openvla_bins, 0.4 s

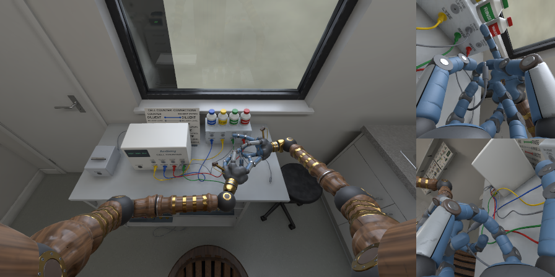R 171 71 925, -99 12 -1, 7 63 77, 0, tips 0 -7 163, 115 0 177, 0 7 164, -116 0 177. L 172 97 901, 35 -59 73, -29 -81 -51, 50, tips 0 35 179, 35 0 179, 0 -35 179, -34 0 179. Base. Head 0 50. Camera 1747, 0 -64 -77

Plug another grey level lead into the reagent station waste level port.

128 128 128 128 128 128 0 128 128 128 128 128 128 128 128 128 128 128 128 128 128 128 128 128 128 46 128 122 128 124 128 128 128 132 128 133 128 128 128 128 128 128 128
